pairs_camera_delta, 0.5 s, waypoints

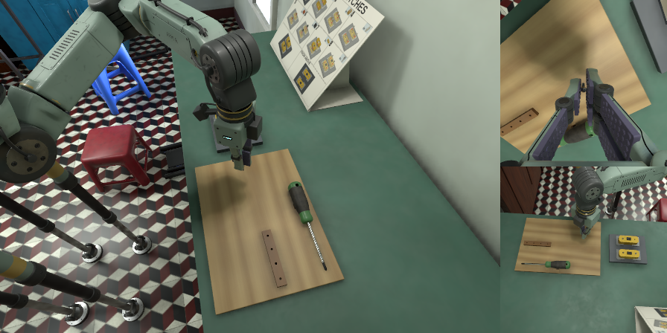R -23 -12 572, 3 59 81, 34 -76 55, 6. Camera 552, -2 -59 -81

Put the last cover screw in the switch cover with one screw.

position x=-55 y=-135 z=+103 rotation rx=+0.2 ry=-0.3 rz=+0.1 grip=-6
